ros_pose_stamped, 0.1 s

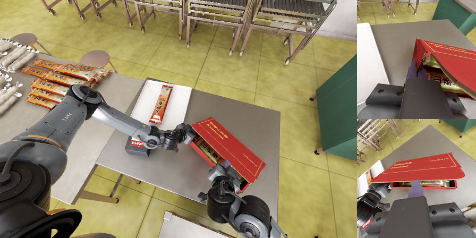R 452 22 1047, 72 21 -66, 9 -97 -21, 0. L 554 243 906, 83 -9 -56, -10 -100 2, 7. Base. Head 43 60. Camera 209 46 1668, 37 35 -86, 68 -73 0
right_pose: {position: {x: 0.4518, y: 0.0216, z: 1.0473}, orientation: {x: -0.910, y: 0.000, z: -0.398, w: 0.114}}
right_gripper: {position: 0.0000}
left_pose: {position: {x: 0.5544, y: 0.2430, z: 0.9060}, orientation: {x: 0.881, y: -0.039, z: 0.470, w: 0.030}}
left_gripper: {position: 0.0065}
base: {forward: 0.0000, left: 0.0000, turn_left: 0.000}
head: {pan: 0.750, tilt: 1.039}

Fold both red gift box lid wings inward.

right_pose: {position: {x: 0.4676, y: 0.0718, z: 1.0631}, orientation: {x: -0.908, y: -0.025, z: -0.378, w: 0.176}}
right_gripper: {position: 0.0005}
left_pose: {position: {x: 0.5544, y: 0.2434, z: 0.9050}, orientation: {x: 0.882, y: -0.039, z: 0.469, w: 0.030}}
left_gripper: {position: 0.0060}
base: {forward: 0.0000, left: 0.0002, turn_left: 0.000}
